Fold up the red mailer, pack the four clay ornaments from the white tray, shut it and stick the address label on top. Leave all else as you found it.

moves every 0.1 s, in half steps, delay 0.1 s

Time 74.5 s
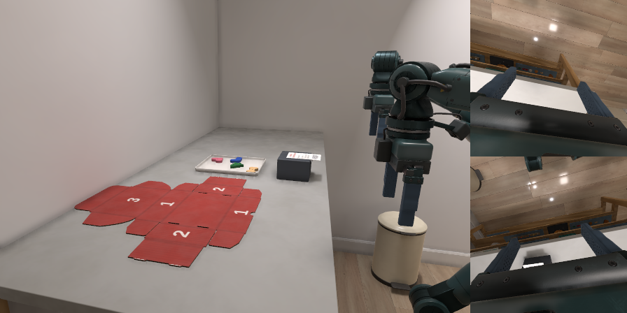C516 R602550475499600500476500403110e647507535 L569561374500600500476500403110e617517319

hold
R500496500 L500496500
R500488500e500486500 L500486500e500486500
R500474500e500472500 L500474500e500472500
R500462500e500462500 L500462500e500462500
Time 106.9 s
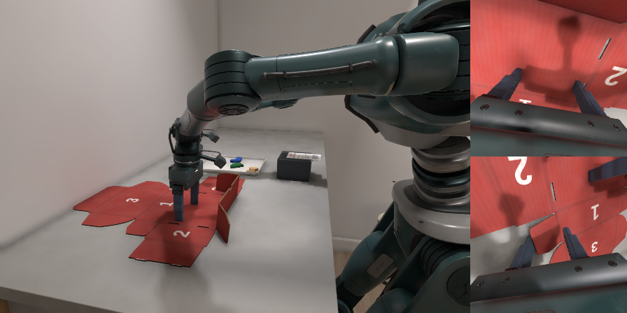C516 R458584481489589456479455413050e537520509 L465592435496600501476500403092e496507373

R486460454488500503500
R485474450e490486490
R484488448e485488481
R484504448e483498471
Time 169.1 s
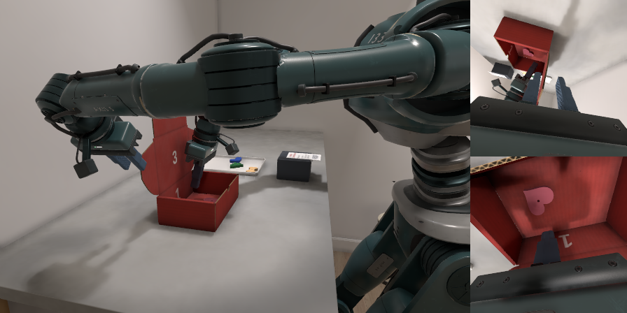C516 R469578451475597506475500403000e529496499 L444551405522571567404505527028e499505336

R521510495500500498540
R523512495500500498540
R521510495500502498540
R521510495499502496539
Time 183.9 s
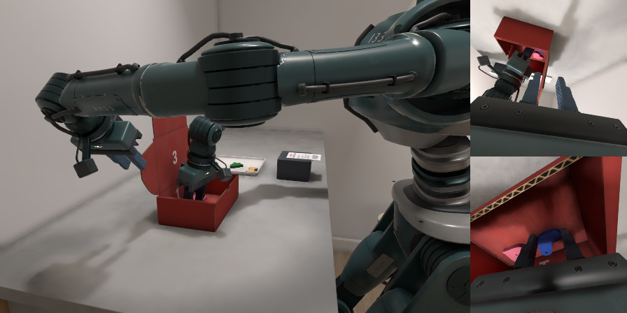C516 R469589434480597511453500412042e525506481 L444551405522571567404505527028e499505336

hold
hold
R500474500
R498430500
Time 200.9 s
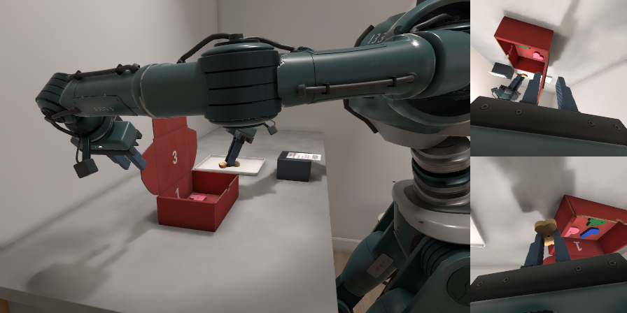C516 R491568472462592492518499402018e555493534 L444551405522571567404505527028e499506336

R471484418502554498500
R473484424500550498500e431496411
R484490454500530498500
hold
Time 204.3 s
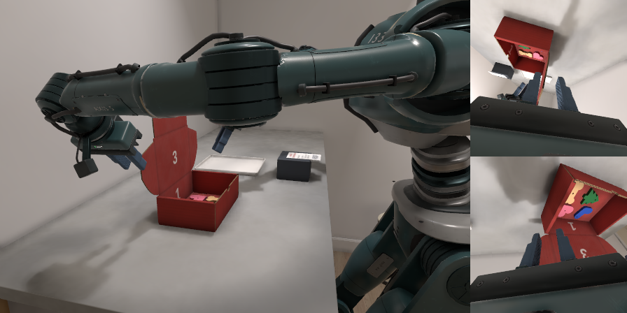C516 R482559477456586474534490407028e562493538 L444551405522571567404505527028e499505336

R471466545493446514500e519536512
R471464545493442514500e507552503
R471466543491440514500e488548492
R470474531489440515500e465530479
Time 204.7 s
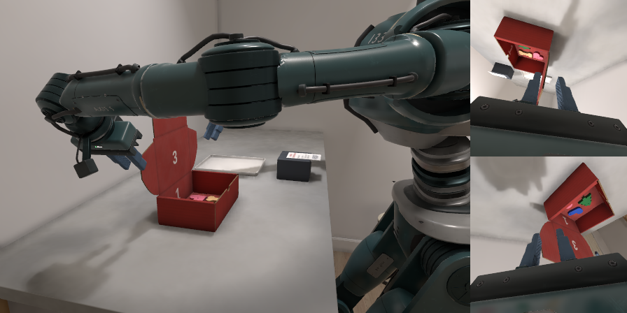C516 R476551487463580452570490429028e567500541 L444551405522571567404505527028e499506336

R466488512491442514500e443522464
R462508488493448514500
R466518477494460512500
R482514486497480505500
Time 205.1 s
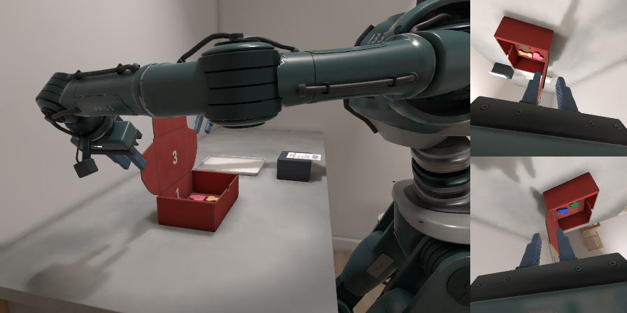C516 R469548490480572433594494465028e555506534 L444551405522571567404505527028e499505336

hold
hold
hold
R496516480 L509516512500504500500
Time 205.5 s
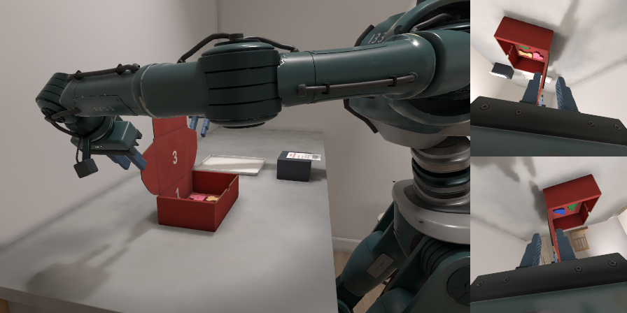C516 R467550488485570431597496474028e551508530 L444551405522571567404505527028e499505336

R494530462 L518530525500508500500
R492538457 L517536531
R492536463500500500495 L513532530500502502495
R495522477 L508520519
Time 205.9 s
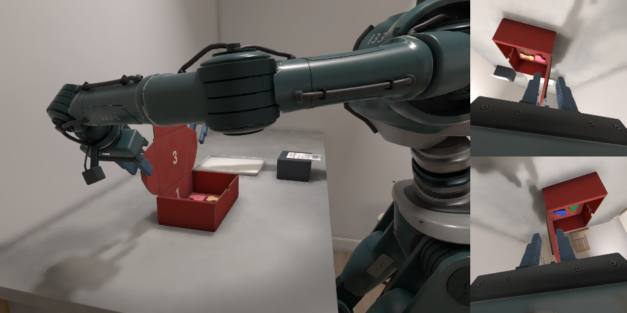C516 R466554483485571431596496474028e549511528 L447555409525571566405505530028e499508338

R498508492 L501506506500500500495
hold
L500500500500500500495
hold
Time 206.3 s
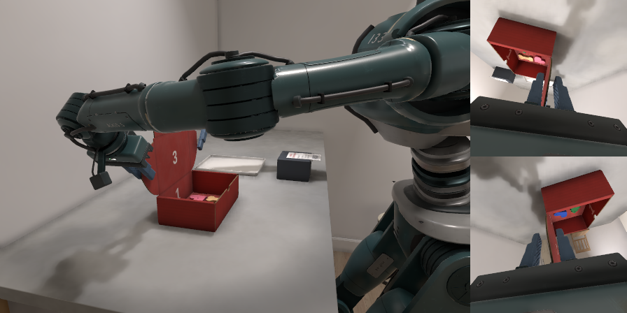C516 R465558479485571431596496474026e548512527 L448559412525571566405505530019e499509339

R500500500500500500495 L500500500500500500496
hold
R500500500500500500495 L500500500500500500497
hold
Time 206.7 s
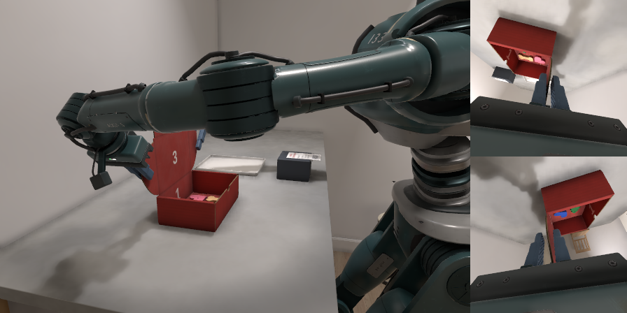C516 R465558479485571431596496474018e548512527 L448559412525571566405504530010e499510339

R500500500500500500496 L500500500500500500497
hold
R500500500500500500497
hold
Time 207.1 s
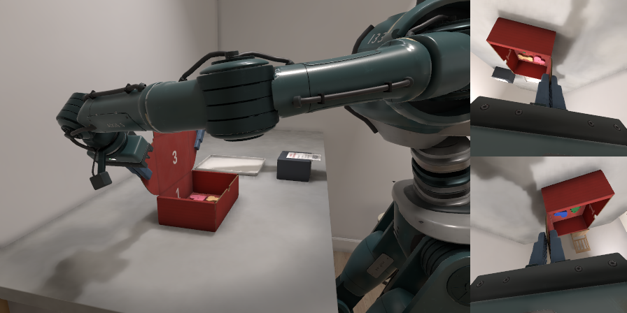C516 R465558479485571431596496474008e548512527 L448559412524571566405504530002e499510339

R500500502500502500497 L502500500500498500500
R506500499501516504500 L506500499500484502505
R513500495503530505500e547488543 L513500495501468506500
R521500491504546509505e563480551 L523502495502454510500e535484410
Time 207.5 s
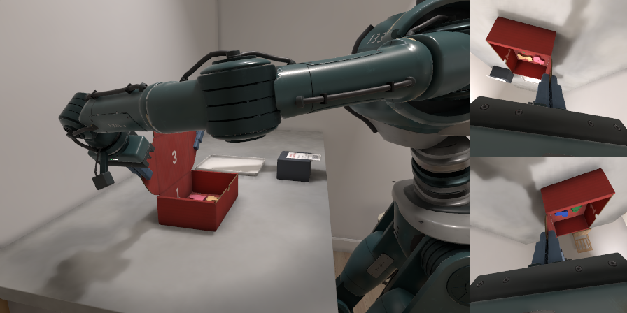C516 R465558479481571432595497469002e551512529 L448559412520571568403504525002e500509336

R522500489502554510500e564472549 L525502494502444510500e542474413
R522500487502548510500e545462535 L524502497504450507500e538478434
R516500488500540508500e525460519 L518502500503460505500e525472457
R512502489499534506500 L515504501503464505500e512464479
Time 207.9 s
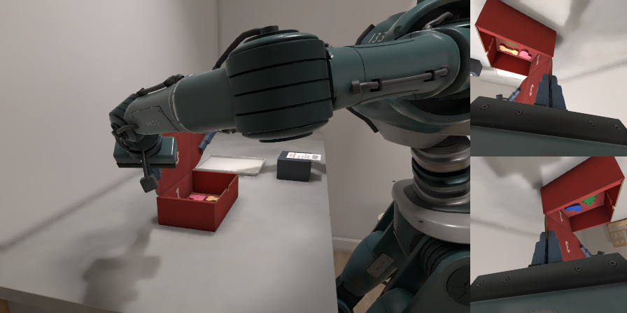C516 R470558477453570446578504438002e563506539 L453559411489570571401496489002e508505318

R512502489499534504500 L515504501503464505500
R511502487497532505500e502486502 L515504501503468503500e506474490
R508502488499528504500e507524503 L515506503505470503500e502494491
R506502488497526505500e511552502 L513506505505472503500e509520494
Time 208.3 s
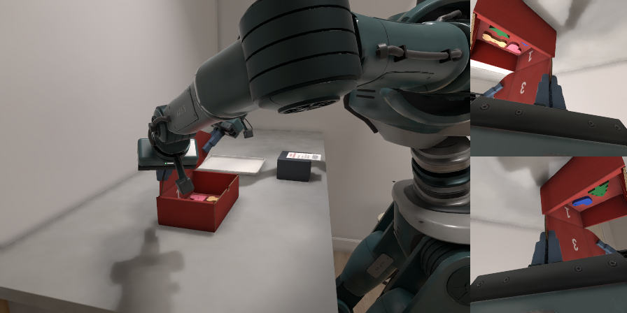C516 R473559475437566460559508420002e565501541 L457559412468567567407492463002e511498314

R506504490497528505500e508556498 L514506509504472501500e510542492
R506502488497530505500e503556493 L514506509505470503500e511560495
R507504484496538509500e496568482 L517510511507462505500e507574505
R506506480494548512500e483574471 L518510514510452506500
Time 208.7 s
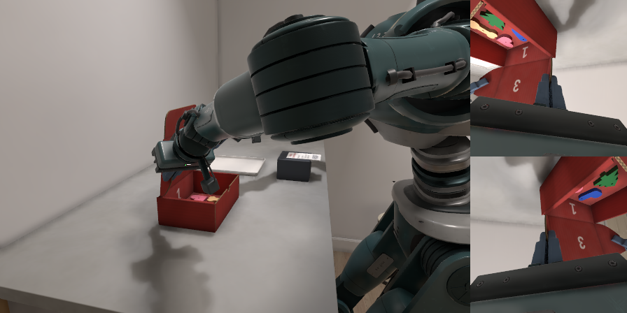C516 R475559473427563474540509409002e567512540 L460560412451563560419491443002e513506312

R505506476493554514500 L518512516513444505500
R503508475491558514500 L517512519516438507500
R503508475489558515500 L515512521518440506500
R501508477487552513500 L513510520517446504500
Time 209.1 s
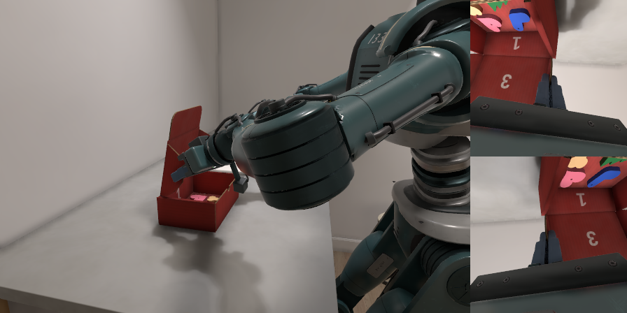C516 R477561468416554504499507400002e561528531 L464561415425554539450493414002e511523320

R502510481489542517500e468546438 L512514516516456509500e493554569
R505516485496530526500e485540452 L513520511517470519500e505550550
R510522488502516534500e503540469 L513526505517484529500e518546527
R512526491508504537500 L513530501514494534500e523540509
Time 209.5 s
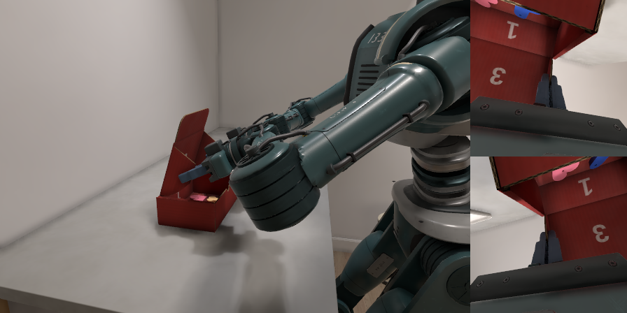C516 R478562465414541530466497406002e555540518 L466563418410541517482502402002e510536335

R511526495511494532500 L512528497507504533500e522528497
R510524498514488528500 L509526496501512531500e517516486
R508518498512488518500 L505522497499512523500
R504512499506492507500 L504512499498506509500
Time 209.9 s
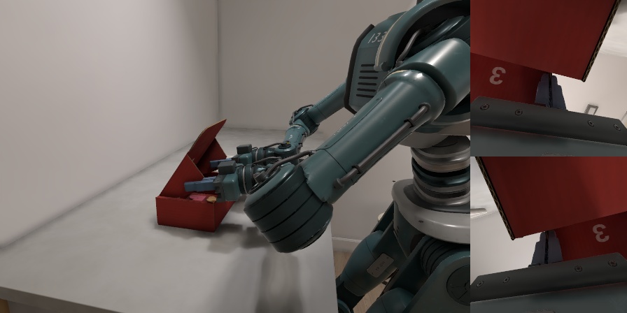C516 R480567464406514531468496405002e558545516 L469567417403514520480504402002e514542334

R500506498
L500506502
hold
L498506502500502498520
hold
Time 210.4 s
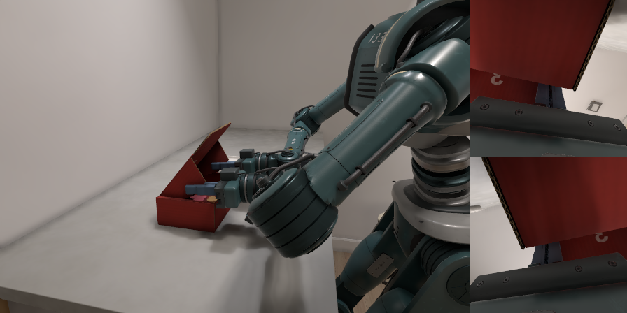C516 R481568464405509529471498404002e559545517 L469568417403509522478502403002e515542334

hold
hold
hold
hold
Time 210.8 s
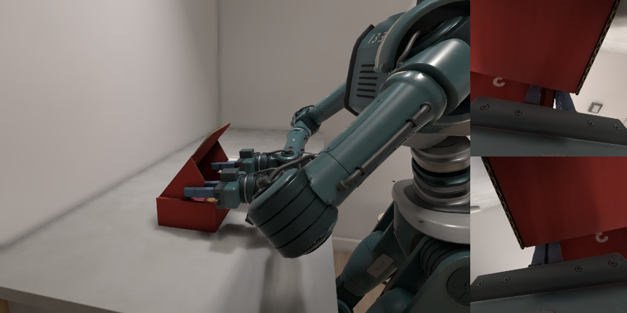C516 R480568464404510528472497404002e559545517 L469569418403510523477503403022e515542334

L509498496
L532496489498502500500
L550494485
L553492482498502500500e511502483
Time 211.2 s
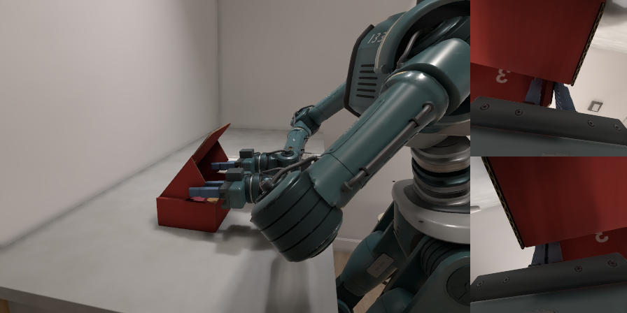C516 R480568464404510528472497404002e559545517 L472568416403510524476502403022e516543332

L538494469496506499500e507484466
L505496439489510496500
L477494423480516494500
L463486437473524490500
